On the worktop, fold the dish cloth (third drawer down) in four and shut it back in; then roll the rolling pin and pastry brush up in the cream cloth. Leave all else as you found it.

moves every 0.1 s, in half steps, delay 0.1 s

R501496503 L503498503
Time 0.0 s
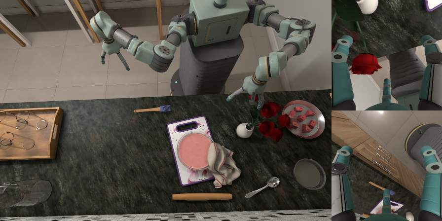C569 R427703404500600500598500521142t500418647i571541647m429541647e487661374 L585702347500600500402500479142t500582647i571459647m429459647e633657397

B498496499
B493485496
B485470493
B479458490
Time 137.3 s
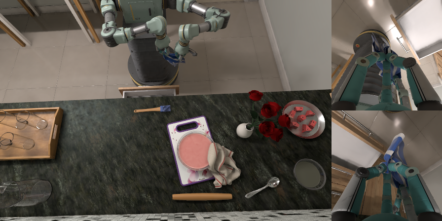C569 R487753451512599495598489516003t500492647i509505646m492506648e411705446 L511753442488599506490504401002t500507647i508494648m492495647e572712480

R497436503e500442500 L499436502e498444499
R497432501e500440500 L499432502e498440499
R497436501e500442500 L499434504e498442499
R499442502e500446500 L497442503e498446499
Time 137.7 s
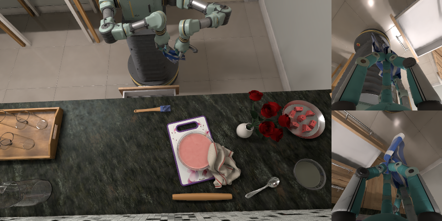C569 R487745451512599495598489516003t500492647i509505646m492506648e411697446 L511744442488599505490504401002t500507647i508494648m492495647e572704480

R499448504e500452500 L497448503e498450499
R499454504e501458498 L497454501e501456498
R497446503e501452498 L499446502e501450498
R497442501e501446498 L499442502e501446498
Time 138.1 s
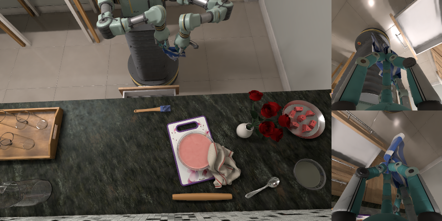C569 R487736451512599495598489516003t500492647i509505646m492506648e411688446 L511736442488599505490504401002t500507647i508494648m492495647e572696480

R497438501e500442500 L499438502e500442500
R497444501e500446500 L497442503e498446499
R499450504e500452500 L497448503e499452497
R499454502e501458498 L497454503e501456498
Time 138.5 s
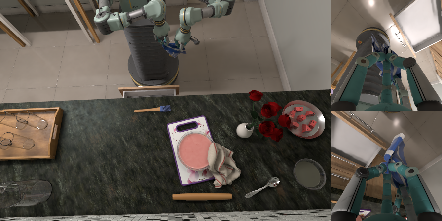C569 R487727451512599495598489516003t500492647i509505646m492506648e411680446 L511727442488599505490504401002t500507647i508494648m492495647e572687480

R499464504e501466498 L497466501e501464498
hold
L499490502
R497496501
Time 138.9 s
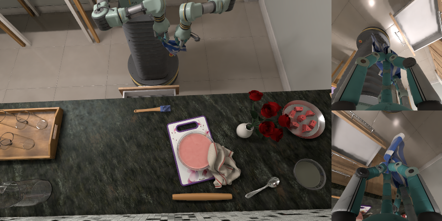C569 R488722451512599495598489516003t500492647i509505646m492506648e411674446 L511722442488599505491504401002t500507647i508494648m492495647e572681480

hold
hold
hold
hold
B501496501
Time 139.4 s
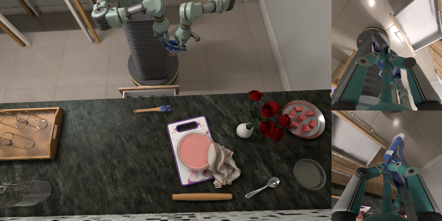C569 R487722451512599495598489516003t500492647i509505646m492506648e411673446 L511722442488599506490504401002t500507647i508494648m492495647e572680480

B502488502
B503478505
B505467507
L488494502 B507457508
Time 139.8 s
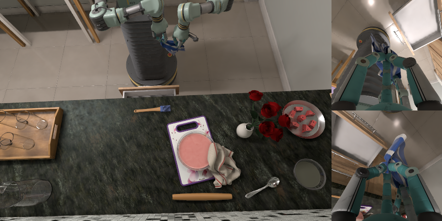C569 R483722451512599495598489517003t500492647i509505646m492506648e407673445 L507722441487599505491504400002t500507647i508494648m492495647e568680480

B508449510
B509443511
B510437513
B511433513
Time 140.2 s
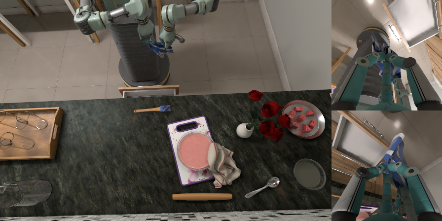C569 R464722447513599495597489520003t500492647i509505646m492506648e390673440 L488721439488599505494504400002t500507647i508494648m492495647e550680479

B512430514
B512429514
B512430514
B511432514
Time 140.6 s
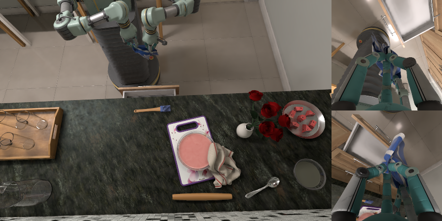C569 R439722442513599496596489524003t500492647i509505646m492506648e366673432 L463721434487599505498504400002t500507647i508494647m492495647e525680477

B510435513
B509441512
B509448510
B508456509
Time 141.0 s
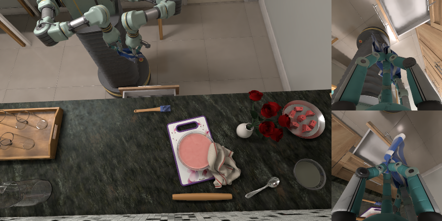C569 R417722436513599496595489527003t500492647i509505646m492506648e345673423 L442721430487599504502504400002t500507647i508494647m492495647e501680475

B506464507
B504474505
B502484503
B501493502
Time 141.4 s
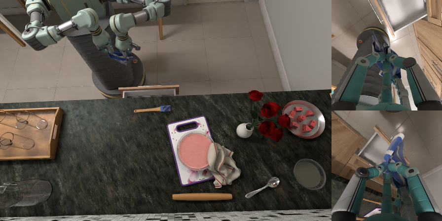C569 R405722432513599497595488529003t500492647i509505646m492506648e332673418 L430721426487599504504505400002t500507647i508494647m492495647e487680473

B505494503
B512488506
B520478511
B527470515
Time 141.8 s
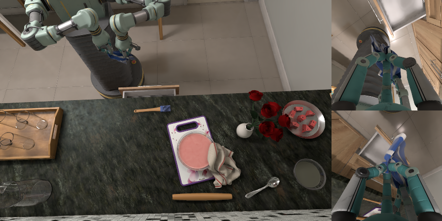C569 R405721431512599496595489531003t500492647i509505646m492506648e330673415 L430721425486599503505504400002t500507647i508494647m492495647e484680471

B533463519
B539457522
B543453524
B546450525
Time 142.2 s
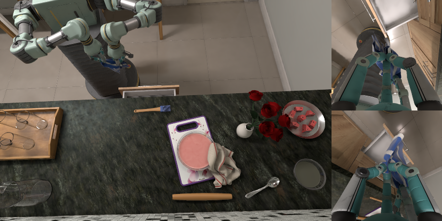C569 R395722416513599498593489536003t500492647i509505646m492506648e322674398 L420721411487599503511504401002t500507647i508494647m492495647e474680462

B547449526
B547448527
B546450526
B544452524
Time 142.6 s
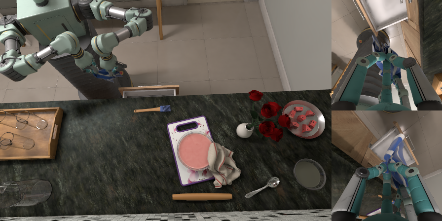C569 R386722396513599499590489543003t500492647i509506646m492505648e315673374 L412721394487599502518504402002t500507647i509494647m492495647e462680449

B540456522
B535461520
B529468517
B522476513
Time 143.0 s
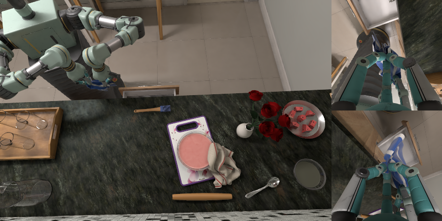C569 R380722379513599500587489548003t500492647i509506646m492505648e310673352 L405721378487599501524505403002t500507647i509494647m492495647e451680437

B515484508
B507492504
hold
hold
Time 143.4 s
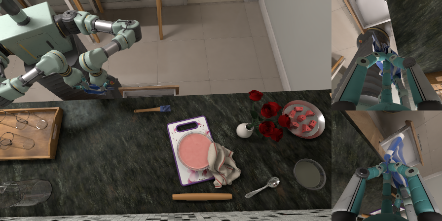C569 R378722374513599500586488550003t500492647i509506646m492505648e309673343 L403721373487599501526505404002t500507647i509494647m492495647e447680431

hold
hold
hold
hold
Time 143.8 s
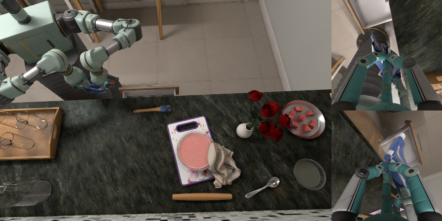C569 R378722375513599499586489550003t500492647i509506646m492505648e309673343 L404721374486599501526504404002t500507647i509494647m492495647e447680431

hold
hold
hold
R497498501
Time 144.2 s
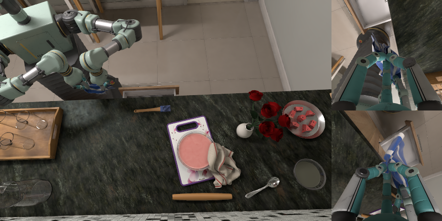C569 R378722374513599500586489550003t500492647i509506646m492505648e309673343 L403721374487599501526504404002t500507647i509494647m492495647e447680431

hold
R496498499 L496498499
R496500494 L496500494
R495504485 L497504486
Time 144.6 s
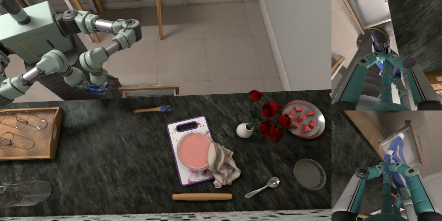C569 R378722374513599500586489550003t500492647i509506646m492505648e308673343 L403721374487599501526504404002t500507647i509494647m492495647e447680431

R495512468 L497512469
R495520447500498500500 L496522451
R495530425 L496532429500498500500
R493538409501496498500 L493540413498498499500
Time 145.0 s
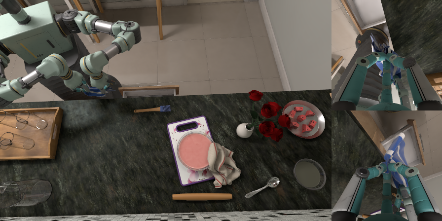C569 R378724369513599500586489550003t500492647i509506646m492505648e307674341 L403724369486599501526504404002t500507647i509494647m492495647e446681428

R492542400 L494542401
R493542394498498499500 L496542397496498500500
R495536393496498499500 L496538395496498500500
R496532391494498500500 L499532394494498500500
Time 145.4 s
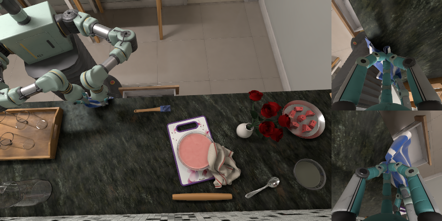C569 R377731353514599500585488551003t500492647i509506646m492505648e302679338 L403731353486599500527504404002t500507647i509494647m492495647e442684418

R499524390492498499500 L498526392492498499500
R497520387490500498500 L499520390490498498500
R498518392490500498500 L499518394489498500500
R497520400492500499500 L499518400489500500500
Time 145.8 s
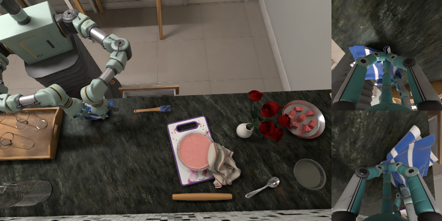C569 R378735336514599497584490553003t500492647i509506646m491505648e299681336 L403735336486599497528501404002t500507647i509494647m492495647e434686406

R498520418494500500500 L500520418492500499500
R499522437496500500500 L500522435
R499518459 L499520459
R498516478t500525483i470482475 L498516478
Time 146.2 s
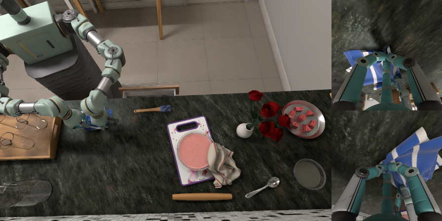C569 R378739322514599494584491553003t500492647i509506646m491505648e299682336 L403739323486599493528497404002t500507647i509494647m492495647e427687397

Rt500517488i477486482m527484478 Lt500482487i476515480m524514481
Rt500499496i496497494m506496492 Lt500501495i495504493m504503493
Rt500484500i511506500m489506498 Lt500516499i511494499m488493499
Rt500482501i514509501m486509499 Lt500519500i514491500m485491500
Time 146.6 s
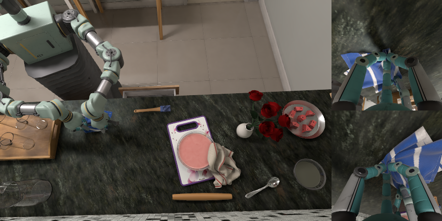C569 R378740320514599493584492553005t500490645i510505645m491505647e300684336 L403740321486599492528497404003t500509645i509495645m491496645e424688395

Rt500483502i515510503m484510501 Lt500518502i516490502m484490502
Rt500494501i507504502m492505501 Lt500507500i508495501m492495501
Ri502501500 Lt500501500i502499500m498498501
Rm501500500
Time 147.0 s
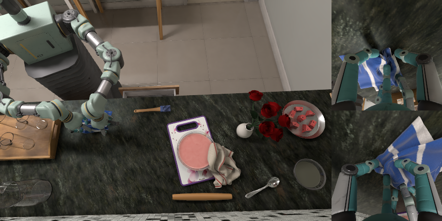C569 R378741320514599493584492553037t500473647i523513647m477514647e300684336 L404741321486599492528497404038t500527646i523486646m477487646e424688395

R497490501t500501500m501499500 L497490501t500499500i499501500
R496482500 L499482502m501501500
R495466502502500501500 L501466503502500501500
R492450503t500503499i498499500m502499500 L502450505503498499500t500497500i498501500m502502500
R490440509504500501500t500504499i497498499m504498499 L503440510504490500500t500497499i495503498m505503498
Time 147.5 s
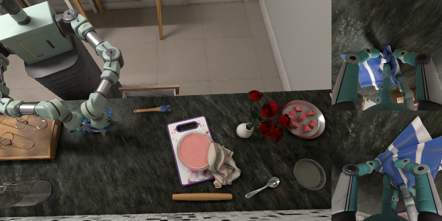C569 R378739320514599493584492553036t500474647i523513646m478513647e300682336 L404739321486599493528497404036t500526646i522487646m478487647e424687395

R489438517t500502500i499499500m502499500 L503438519505482498500t500499500i498501500m502501500
R486448529504500501500t500503499i497498499m504498498 L506446528507470498500t500497499i495503498m505503498
R485458537504500501500t500499501i500500501m500500501 L507458537507462498500t500500501i501499501m499499501
R485468543505500504500 L506468543510454497500t500498499i497502499m504502499
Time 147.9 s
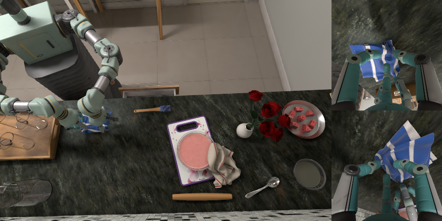C569 R377730322513599495584491553030t500477646i521512646m480511646e299677337 L405730323487599494535499406029t500523646i519489646m481489646e424681396

R486474546505500504500m498501501 L508474546510450497500t500501501i502499501m498498501
R486476546504500506500 L507476548510448497500i502499501
R485478548 L509476549510448497500
R485478548502500505500 L507476548510448497500
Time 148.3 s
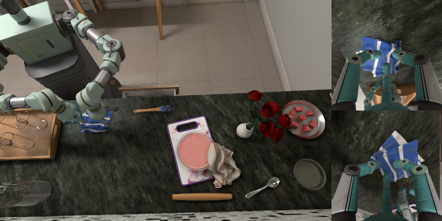C569 R375726329511599497585492552032t500476647i521512647m480512647e298674337 L406726329490599496558503418029t500523646i519489646m481489646e428679400

R483478547504500506500 L507476548510448497500e518500520
R485478543 L506478545508452497500
R486480540503500503500 L505480541508456497500
R489484532503500503500 L505484532505466498500
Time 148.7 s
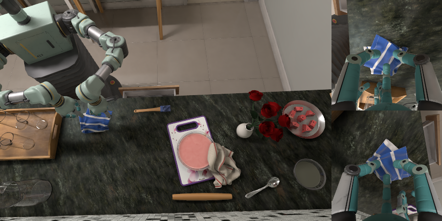C569 R373723336508600499585494552032t500476647i521512647m479512647e297671337 L408723337492600498578505438031t500524647i520488646m480488646e432678404

R491488522 L501488524505474498500
R492492514
hold
hold
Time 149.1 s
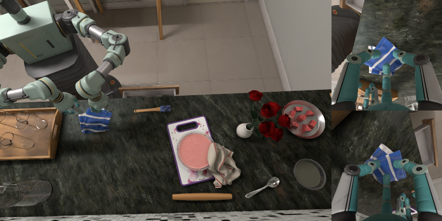C569 R372721340507600500585494552032t500476647i521512647m479512647e297669338 L409721341493600500587506452031t500524647i520488646m480488646e434678407

L497496501500500500500
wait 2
R499500504500498500500t500502500i498499500m501499500 L497500501500496500500t500499500m500501500
R502506505500494500500 L497506501500490500500
R504514510498488499500 L496514500503478499500
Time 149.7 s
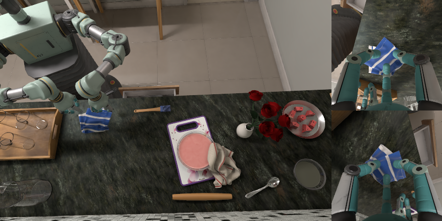C569 R371721340507600500585494552031t500476647i521512647m480512647e297669338 L409721341493600500588506453031t500523647i520488646m480488646e434678407

R509524516497482501500m501500500 L496524500503466499500
R513532522497476501500 L494532500503452497500
R515540527497470501500 L494540500505442498500
R516544530497466501500 L494544500505436498500
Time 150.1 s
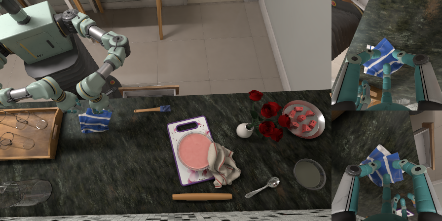C569 R373724342506600500581495559028t500478647i519511647m481511647e299671338 L409724341494600500594506466030t500523647i520488646m480489646e434681406

R514546529497466501500 L493546497505436498500
R513550527497470501500 L493548497503442497500
R510552523497474501500 L494550498503450497500
R507550516497482501500 L496550500503464499500
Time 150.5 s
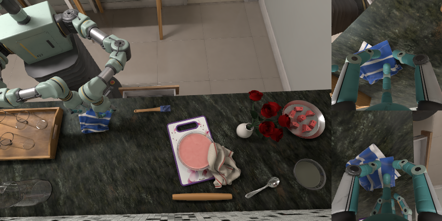C569 R376732346506600499569497572028t500478647i519511647m481511647e302675339 L408731340495600501600505500030t500523647i520488646m480489646e434687405

R504546510497488501500 L496546500502478501500
R502536507 L497536501500488500500
R499524504 L497526503
R497514503
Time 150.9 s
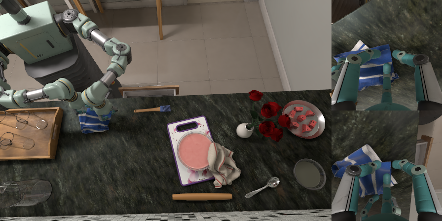C569 R377739348505600498563498578028t500478647i519511647m481511647e304679339 L408739340495600501599505516030t500523647i520488646m480489646e434693405

hold
Rt500500499 L497500501
hold
hold
hold
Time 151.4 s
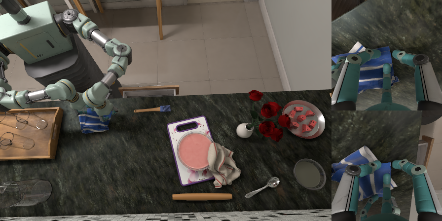C569 R377741348505600498562498578028t500478646i519511647m481511647e304681339 L408741340495600501598505517030t500523647i520488646m480489646e434694405

hold
R497498501 L497498501
R497500501 L497500501
R497502501 L497502501
R497504501t500503500i496498500m504498500 L497502503t500496500i497502500m503501500
R497504501t500504500i495497500m504497500 L497502503t500495500i496502500m504502500
Rm504497500 Lt500495500i496502500
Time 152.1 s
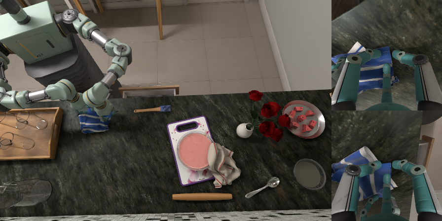C569 R377742348505600498562498578025t500479646i517510647m482511647e304681339 L408742340495600501598505517027t500521647i519489647m481489646e434694405

Rt500504500i495497500m504497500 Lt500495500i496502500m504502500
Rt500504500i495497500m504497500 Lt500495500i496503500m504502500
Rt500504500i495497500m504498500 Lt500495500i496503500m504502500
Rt500504500i495497499m505498500 Lt500495500i495503500m503502500
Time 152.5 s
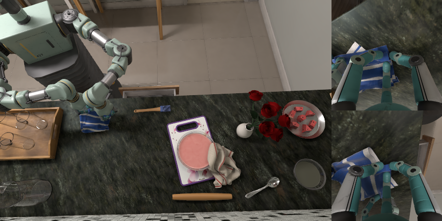C569 R377742348505600498562498578014t500484646i512507647m486508647e304681339 L408742340495600501598505517016t500514647i515492647m486491646e434694405

Rt500504500i495497499m502499500 Lt500495500i495503500m503503500
Rt500504501i495497500m500500499 Lt500495500i495503499m503502500
R496502500t500505500m500500499 Lt500495500i494503499m503502500
Rt500506500i495497500 Lt500495500i494503499m504502500
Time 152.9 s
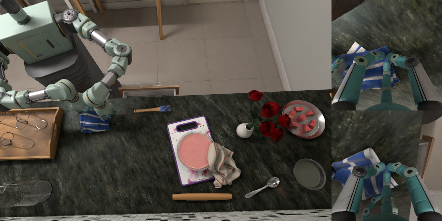C569 R377742348505600498562498578009t500488647i507505647m486508647e304681339 L408742340495600501598505517006t500508647i511493647m489494646e434694405

Rt500507499i494496499 Lt500495500i495504499m504502500
Rt500503499i494495499 Lt500494499i499502499m504503500
Rt500512494i486490491m512493494 Lt500498499m505504500
Rt500521487i475484479m523487485 Lt500488494i486509492m512508493
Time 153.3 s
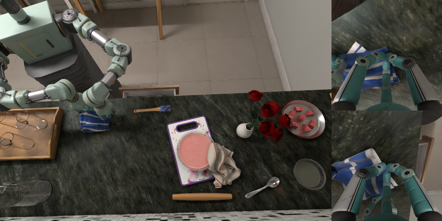C569 R377741348505600498562498578006t500490648i505505649m486508646e304681339 L408741340495600501598505517003t500506648i510494648m491494648e434694405

Rt500529481i467480468m530483477 Lt500479487i474516482m523514482
R497500501i469479469 L499502502t500472480i467520472m531519472
Rt500527482i469479470m527484479
hold
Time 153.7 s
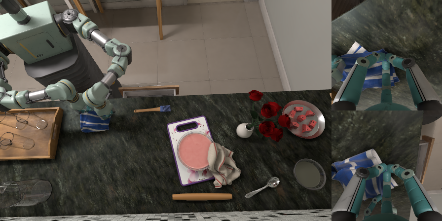C569 R377742348505600498562498578001t500492647i503505648m490506645e305681339 L408742340495600501598505517001t500505647i508494647m492494647e434694405

hold
R496496500 L500496500
R496490499 L498492499
R496478494 L498482495i469520473
R496466490 L498470493
R494456487 L497462492
